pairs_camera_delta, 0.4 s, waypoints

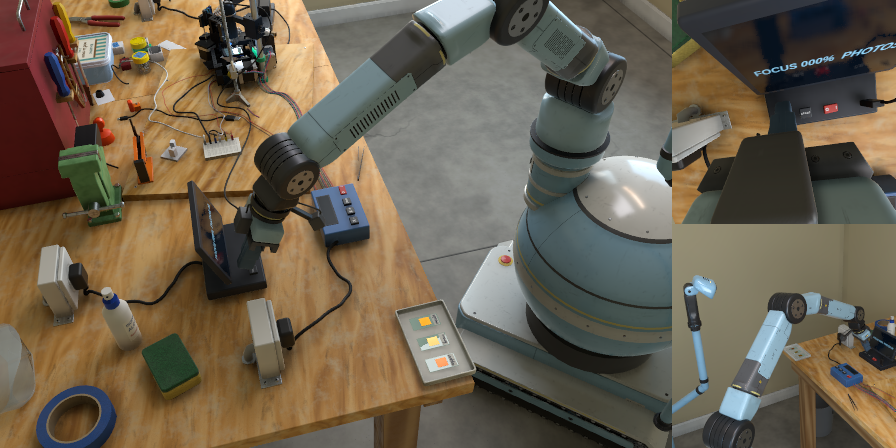R -162 67 1139, -37 71 59, -22 -69 69, 0. Camera 904, -4 -70 -71

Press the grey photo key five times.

position x=+1 y=+6 z=+6 rotation rx=-0.5 ry=-0.4 rz=-0.3 grip=+1
